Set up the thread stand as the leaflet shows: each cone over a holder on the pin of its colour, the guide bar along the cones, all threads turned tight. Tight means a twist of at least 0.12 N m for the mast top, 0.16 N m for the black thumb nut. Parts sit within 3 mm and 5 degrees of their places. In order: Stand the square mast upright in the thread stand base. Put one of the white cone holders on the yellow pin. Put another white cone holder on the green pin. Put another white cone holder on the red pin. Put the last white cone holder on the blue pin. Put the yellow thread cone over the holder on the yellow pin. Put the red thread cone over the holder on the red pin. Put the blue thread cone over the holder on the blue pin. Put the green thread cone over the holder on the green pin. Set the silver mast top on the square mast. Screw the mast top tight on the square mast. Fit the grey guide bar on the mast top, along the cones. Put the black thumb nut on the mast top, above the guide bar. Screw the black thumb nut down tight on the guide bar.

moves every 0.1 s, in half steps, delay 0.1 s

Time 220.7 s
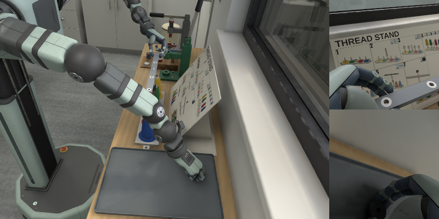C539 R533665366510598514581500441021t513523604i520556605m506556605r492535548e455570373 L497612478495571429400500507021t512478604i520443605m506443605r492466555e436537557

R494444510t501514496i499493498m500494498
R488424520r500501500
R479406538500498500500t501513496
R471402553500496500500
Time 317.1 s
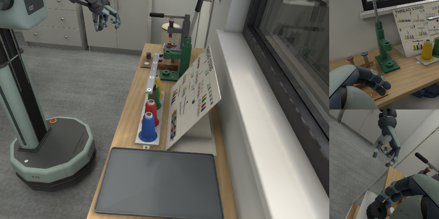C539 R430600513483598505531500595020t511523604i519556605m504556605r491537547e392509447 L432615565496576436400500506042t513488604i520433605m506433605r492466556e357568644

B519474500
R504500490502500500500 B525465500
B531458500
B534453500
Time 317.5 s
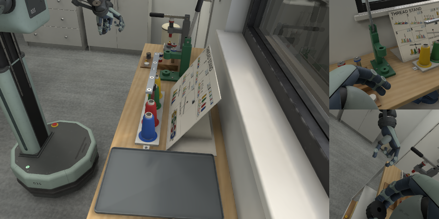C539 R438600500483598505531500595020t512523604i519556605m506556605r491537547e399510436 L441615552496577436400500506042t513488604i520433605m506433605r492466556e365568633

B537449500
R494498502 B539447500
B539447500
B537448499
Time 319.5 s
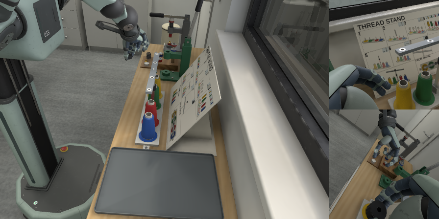C539 R472600447483598506531500595020t512523604i519556605m506556605r491537547e434509381 L475615499496577436400500506042t513488604i520433605m506433605r492466556e399569578

R504498496 L502496494
R516494494500498500500 L510490486
R536492493502492500500 L522478474498500500500
R564494489504480500500 L541462459496500500500
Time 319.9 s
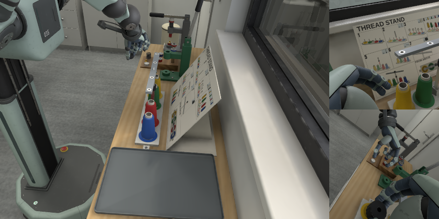C539 R475599446483598505530500595020t512523604i519556605m506556605r491537547e435510381 L476614498496576436400500506042t513488604i520433605m506433605r492466556e402566578

R584502488504470502500 L557452447494500500500
R588514486506466502500 L567444435492500500500
R572522487506470500500 L565450433490500500500
R542520491504480500500 L553468441492500500500
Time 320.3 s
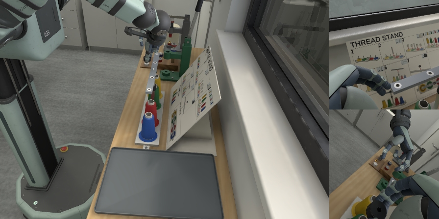C539 R492601444480598505509497600020t512523604i519556605m506556605r491537547e445521383 L490604486496573432400500506042t513488604i520433605m506433605r492466556e419548572

R516514496 L535490457
R502506500500498498500 L516506476496498498500
L504514492
L502510500
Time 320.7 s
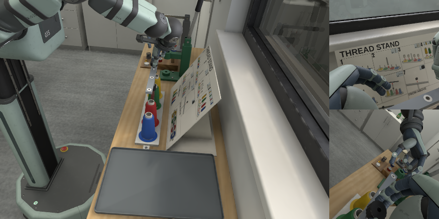C539 R496604443480598504502496600020t512523604i519556605m506556605r491537547e450528385 L497603478496570429400500505042t513488604i520433605m506433605r492466556e430542564

L500504498
hold
hold
Rt503519494
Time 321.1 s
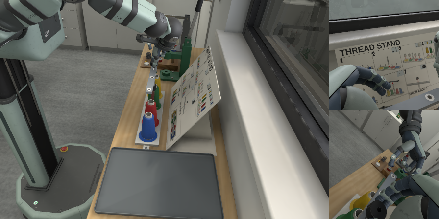C539 R496604443480598504502496600020t512523604i519556605m506556605r491537547e450528385 L497604478497570429400500505042t513488604i520433605m506433605r492466556e431543563

R496498498
R496498498 L496498500
R496498498
L496498498
hold
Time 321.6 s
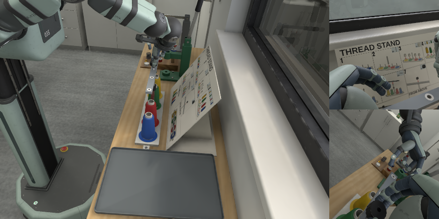C539 R496604443480598504502496600020t513523604i519556605m506555605r491537547e450528385 L497604478497570429400500505042t513488604i520433605m506433605r492466556e431543564

hold
L498506498500502500500
R496498498 L498516498
L498526496502502500500
L500530494
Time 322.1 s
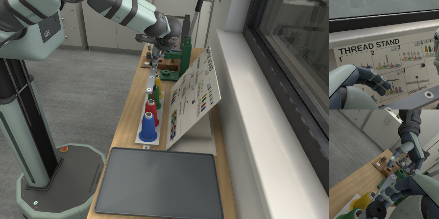C539 R496604443480598504502496600020t513523604i519556605m506555605r491537547e450528385 L497606478496570429400500506042t513488604i520433605m506433605r492466556e432543563

L500526496500502500500
L498516498t500498500i500502500m500502500
R498498498 L496506498t500495500i500505500m500506500
Lt500491500i500509500
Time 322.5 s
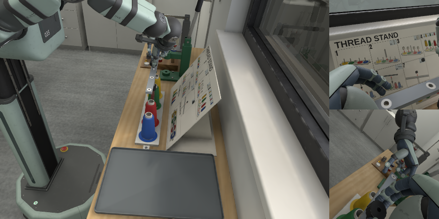C539 R496604443480598504502496600020t513523604i519556605m506555605r491537547e450528385 L497611477495571429400500507042t513488605i520434605m506433605r492466556e434545562

Lt500495500i500505500m500505500
Lt500496500i500505500m500505500
Lt500496500i500503500m500505500
Lt500495499i500503499m500502499r500500499
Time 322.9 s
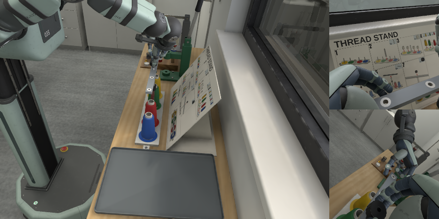C539 R496604443480598504502496600020t513523604i519556605m506555605r491537547e450528385 L497611477495571429400500507028t513481605i520441605m506440605r492466556e434545562

Lt500499500i500502500m500501500r499500500
Lt500499500m500501500r499500500
R496504498498500498500 Lt500492498i500504499m500505499r500500499
R498508498496500494500 Lt499500500i501500500m500501500r501500500
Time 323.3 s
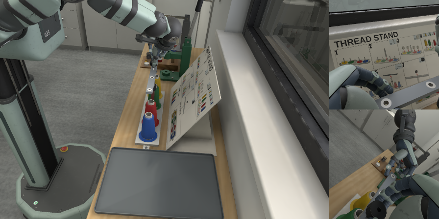C539 R496604443480598504502496600020t513523604i519556605m506555605r491537547e450528385 L497611477495571429400500507022t513478604i520444605m506443605r491466555e434545562

R498508498 Li500499500
R496506500
R496510500
R498512498
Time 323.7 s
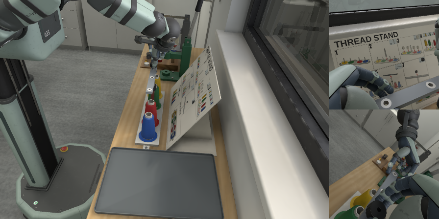C539 R496606443483598503502498600020t513523604i519556605m506555605r491537547e450527386 L497611477495571429400500507022t512478604i520444605m506444605r492466555e434545562

hold
R498502498
hold
hold
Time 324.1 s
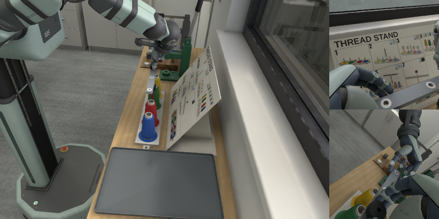C539 R496608443483598503502498600020t513523604i519556605m506555605r491537547e450528387 L497611477495571429400500507022t512478604i520443605m506444605r492466555e434545562

R496500498500522500500
R496504498500550500500
R496502496500580500500
R494498496500600500500
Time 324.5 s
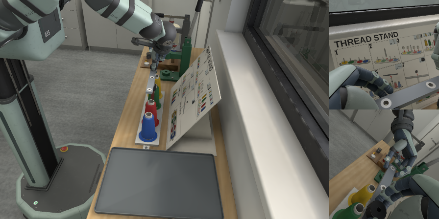C539 R496608443483598505519498598020t513522604i519556605m506555605r491537547e448525385 L497611477495571429400500507022t512478604i520443605m506444605r492466555e434545562

R492500496500610500500
R494500498500612502500
R494500500498608502500e479464556
R494502500498604500500
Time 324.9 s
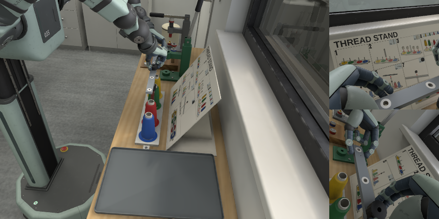C539 R496608443492598516583498555020t512523604i519556605m506556605r491537547e440515385 L497611477495571429400500507022t512478604i520443605m506444605r492466555e434545562

R494502500500602500500
R494502500500602502500t502518494i499490497m499493498
R494502500498592502500t501509498i500495499m499496499
R496502502498574500500t500499500i499500500m501500500
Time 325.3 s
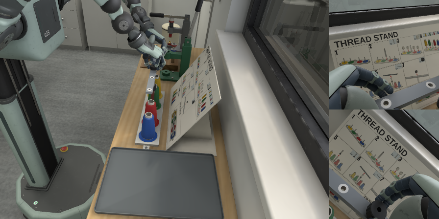C539 R496608443505598517599498483020t512523604i519556605m506556605r491537547e437510405 L497611477495571429400500507022t512478604i520443605m506444605r492466555e434545562

R496502500500532500500i500501500m501500500
R496500498500480500500m500501500
R498498496500438502500t501500500i500501500m500501500
R500496496502412502500t500499500i500501500m500501500
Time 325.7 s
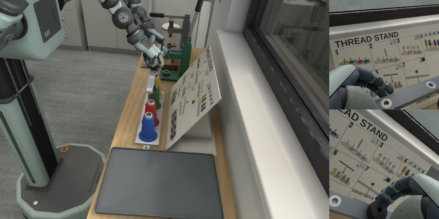C539 R496608443509599515592498460024t511521604i520558605m506557605r491537547e436511413 L497611477495570429400500507022t512478604i520443605m506444605r492466555e435545562

R500496498502400500500t500494500i500505500m500505500r500500501
R500496500502396500500t500493500i500508500m500507499r500499504
R502498500500396500500i500506500r500498505
R504496502500390498500t501497500i500502500m500503500r500498506
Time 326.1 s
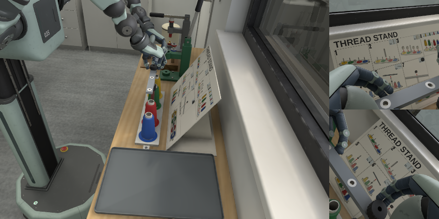C539 R495608443495598517596500529032t512517604i520563605m506562605r491536548e439512390 L497611477495571429400500507022t512478604i520443605m506444605r492466555e434545562

R502498502500384498500t501504500i500498500m499498500r500498505
R500498500500380498500t501508500i500494500m499494501
R500498500500384500500t500511500i500491500m500491500
R498498500500404500500t500505500i500489500m500489500
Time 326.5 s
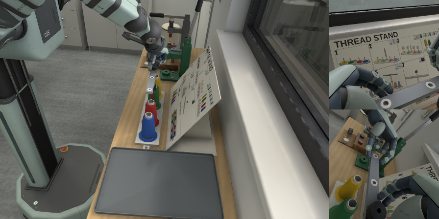C539 R496608443485599507543500590032t513518604i520563605m505562605r491534555e445521383 L497611477495571429400500507022t512478604i520443605m506444605r492466555e434545562

R496500500500434500500t500504500i500495500m500495500
R494500500500486500500t500504499i500499499m500499499
R494500498500536500500t500513496i499497498m500497498r500501498
R494498494500580502500t501521493i499493498m500493497r500500497
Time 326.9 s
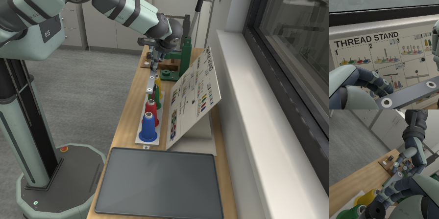C539 R496608444483599499497500600023t513521605i520557606m505556606r491533555e451529388 L497611477495570429400500507022t512478604i520443605m506444605r492466555e434545562

R494498496500606502500t502522493i499491498m500491497
R494498498500614500500t503520493m499490496r500500498e462452481
R494498498498614500500i499490497r500500498
R494500498498614500500t505520493m499489496r500500498
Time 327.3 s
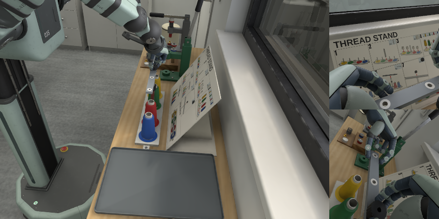C539 R496608443486598511562500578020t511524604i520557605m505557605r491534552e443518383 L497611477495571429400500507022t512478604i520443605m506444605r492466555e434545562

R496500500500612500500r500500498
R494500500500608500500
R494500500498606502500r500501498
R496500500498592500500
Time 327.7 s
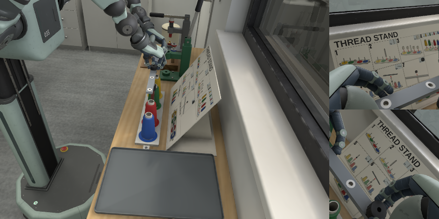C539 R496608443499598518600500507020t512524604i521557605m505557605r491534550e438510397 L497611477495571429400500507022t512478604i520443605m506444605r492466555e434545562

R496502500500574500500
R496500498500546500500r500501498
hold
R498500498500504500500
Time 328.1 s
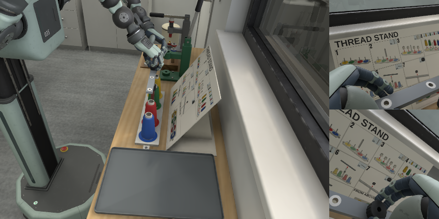C539 R495607443508598516589500455020t512524604i521557605m504557605r491535548e436511414 L497611477495570429400500507022t512478604i520443605m506444605r492466555e435545562

hold
hold
hold
R498498498
R498496498
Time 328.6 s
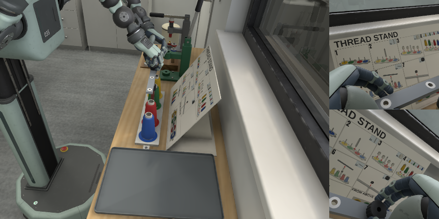C539 R496607443508598515588500453020t513524604i521557605m504556605r491536547e436511415 L497611477495571429400500507022t512478604i520443605m506444605r492466555e435545562

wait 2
R498500498
R498502498t502515495i498492498m500492497r500501500
Rt501505499i499497499m500497499r500501500
Rt500499500i500501500m500501500r500499500
Rr500499500
Ri500501500m500501500
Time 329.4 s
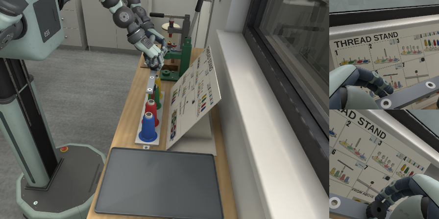C539 R496608443508598515588500453023t512522604i520558605m504557605r491535547e436511415 L497611477495571429400500507022t512478604i520443605m506444605r492466555e435545562

Rt501500500i500501500m500501500
Rt500498500i500503500m500503500
Rt500492500i500507500m500508500r500499502
Rt500492500m500506500r500499504
Rt500494500i500503500m501504500r500499506
Rt500498500
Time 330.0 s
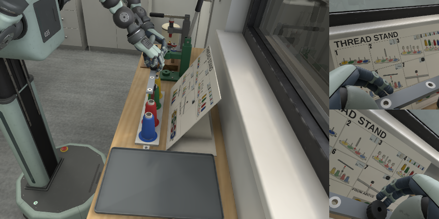C539 R496608443508598515588500453034t512516604i520564605m504564605r491534549e436511415 L497611477495571429400500507022t512478604i520443605m506444605r492466555e435545562

Rr500500504
R496498498500496500500r500500503
R498498498500476500500i499500500
R500498498500452500500
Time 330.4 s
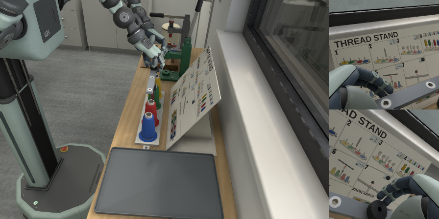C539 R495608443508598515589500454037t512514604i520564605m505564605r491534554e436511414 L497611477495571429400500507022t512478604i520443605m506444605r492466555e435545562

R500498496500424500500
R500498496502404500500
R500498496502396498500
R502496498502394498500
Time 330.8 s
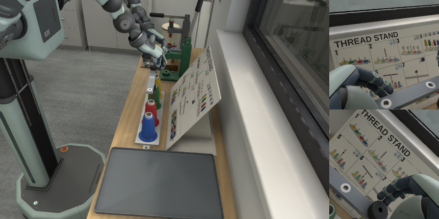C539 R496608443499599517600501504037t512514604i520564605m505565605r491534555e438510398 L497611477495571429400500507022t512478604i520443605m506444605r492466555e435545562

R502496500500390498500
R502498502500384498500
R500498502502382498500t500504500i500497500m500496500
R500498500502382500500t500507500i500493500m500493500
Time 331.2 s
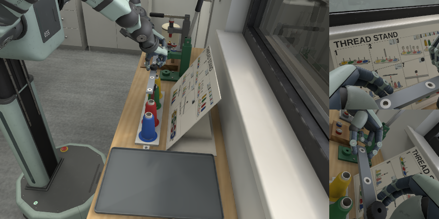C539 R496608443487599511566501575037t512514604i520564605m505565605r491534555e443517384 L497611477495571429400500507022t512478604i520443605m506444605r492466555e434545562

R498500498500398500500t500510500i500490500m500490500
R496500500500422500500
R494498500500468500500t500505499i500499500m500498499
R494498498500520500500t501512497i499496499m500496498r500500498
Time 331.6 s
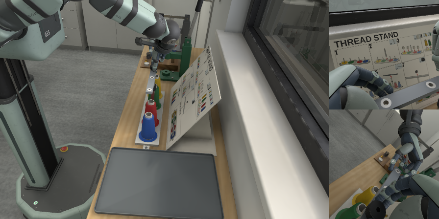C539 R496608443483598499497500600023t513521605i520558605m505556605r491534555e451529389 L497611477495571429400500507022t512478604i520443605m506444605r492466555e434545562

R494498496500564500500t502520493i499492497m500493496
R494498496500596500500r500500497e463454461
R494498496500614500500t503520494i499489497m499490497
R494498498500618500500r500500498
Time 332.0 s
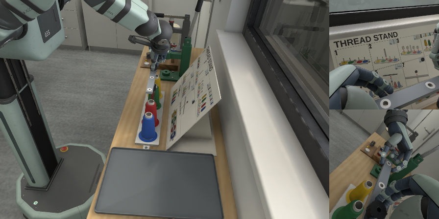C539 R496608443484598506535500594020t511524604i520557605m506556604r491534553e446522384 L497611477495571429400500507022t512478604i520443605m506444605r492466555e434545562

R494498498500616502500r500500498
R494498500500612502500r500500498
R494500500498608500500
R494500500498606500500t504519493m500490496r500501498
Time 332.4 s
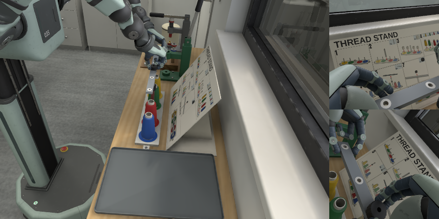C539 R496608443493598516594501535020t511524604i520557605m505556605r491534551e439513388 L497611477495571429400500507022t512478604i520443605m506444605r492466555e434545562

R494500500500602500500t503513496i499493498m500493497r500500499
R494500500500586500500t501503500i500498500m500498500r500500501
R496500500500556500500t499500500i500501500m500501500
R498500498500502500500t500499500r500500501
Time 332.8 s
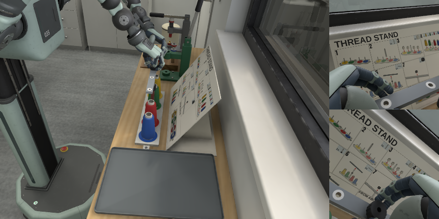C539 R496608443506598516593500464021t511523604i520557605m505556605r491534550e436510410 L497611477495570429400500507022t512478604i520443605m506444605r492466555e434545562

R498502496500456500500i500501500m500501500
R498500496500420500500t501499500i500501500m500501500
R500498498500402500500t500497500i500504500m500504500
R502496498502394498500t500492500i500507500m500507500r500500502
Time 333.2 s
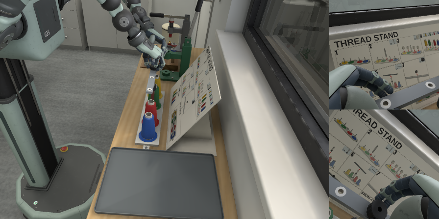C539 R495608443501599517599501487024t511521604i520559605m505558605r491534551e437510403 L497611477495571429400500507022t512478604i520443605m506444605r492466555e435545562

R502496500502392498500t501493500r500500503
R502498500500388498500i500503500m500503500r500500504
R500498502500384498500t501503500i500498500m501499500r500500503
R500498502502382498500t501507500i500494500m501494500
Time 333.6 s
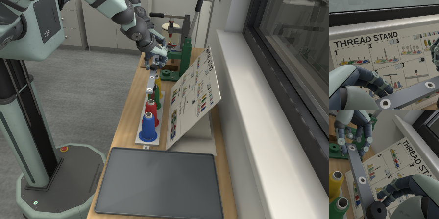C539 R496608443488598513578501562037t512515604i520565605m505565605r491534553e441516384 L497611477495571429400500507022t512478604i520443605m506444605r492466555e434545562

R500498502502384498500t500511500i500491500m500491500
R498500500500400498500t500507500i500489500m500489500
R496500500500426500500t500501500i500495500m500495500
R496498498500478500500t500502499i499499499m500499499
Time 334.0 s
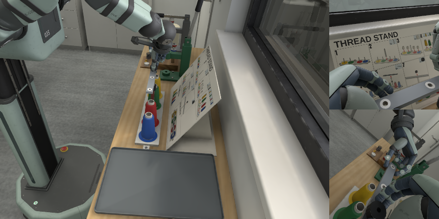C539 R496608443483599501507500600023t513522605i520557606m505557606r491534555e450527387 L497611477495571429400500507022t512478604i520443605m506444605r492466555e434545562

R494498496500528500500t500511497i499497499m500496498r500500499
R494498496500574502500t501520494i499493498m500493497r500500498
R494498496500602502500t502522493i499490497m500490496e463454461
R494498496500614500500r500500498
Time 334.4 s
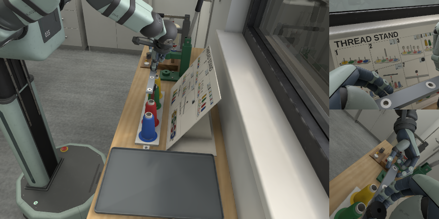C539 R496608443483598503520500598021t512523604i520556605m505557605r491534554e448525386 L497611477495571429400500507022t512478604i520443605m506444605r492466555e434545562

R494498498498616500500i498490497m499489496r500500498
R494498498498614500500t504520493r500500498
R494500498500610500500r500500498
R494500498500608500500
